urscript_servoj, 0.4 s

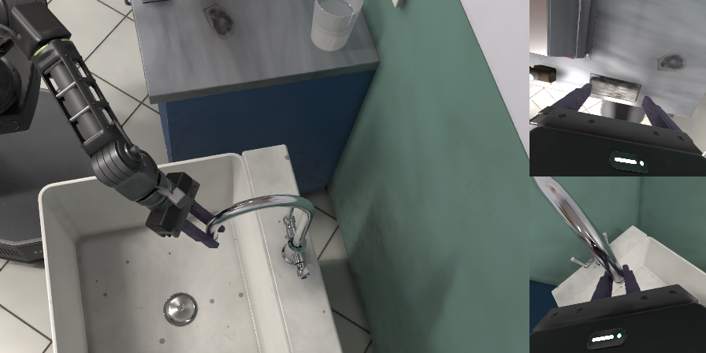R joints -20 31 -92 87 -120 -46 123, 501 -668 1086, 57 -35 -75, -52 -85 0, 23. L joints -35 28 -37 78 -4 80 3, 549 198 1067, 0 0 -100, 0 -100 0, 110. Torso joints 535. Camera 410 -1084 2291, 16 39 -91, 97 -23 8
servoj([-0.3458, 0.5458, -1.6095, 1.5143, -2.0985, -0.7976, 2.1519]) # right
rq_move(202) # right
servoj([-0.6189, 0.4885, -0.6432, 1.3565, -0.0657, 1.3949, 0.0448]) # left
rq_move(0) # left
set_torso([0.535])

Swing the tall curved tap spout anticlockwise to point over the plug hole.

servoj([-0.3422, 0.5478, -1.6060, 1.5137, -2.0971, -0.7969, 2.1520]) # right
rq_move(167) # right
